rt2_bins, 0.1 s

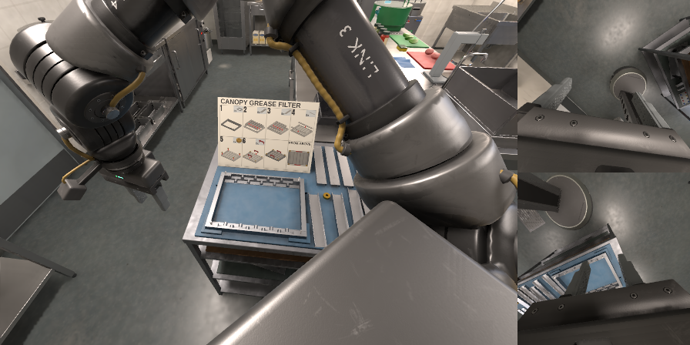R 458 0 325, 0 0 -100, 81 59 0, 51. L 418 475 325, 0 0 -100, 0 -100 0, 110. Base. Head -35 48. Camera 115 -45 700, 55 -38 -74, -57 -82 0

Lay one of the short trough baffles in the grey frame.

0 128 128 128 128 128 84 222 128 128 128 128 128 128 0 128 128 128 128 128
